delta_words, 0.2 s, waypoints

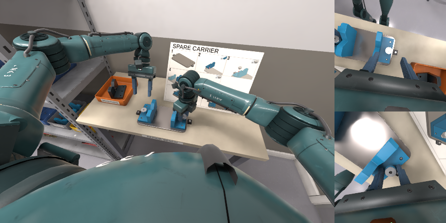R 79 477 352, 1 100 -1, 71 0 71, 36. L -117 388 424, -9 90 -42, -98 0 22, 60. Base. Head 18 51. Camera 517, 0 78 63, 100 0 0

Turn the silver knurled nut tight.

R right 0 ccw 28 L right 0 tipaway 0 B500500500
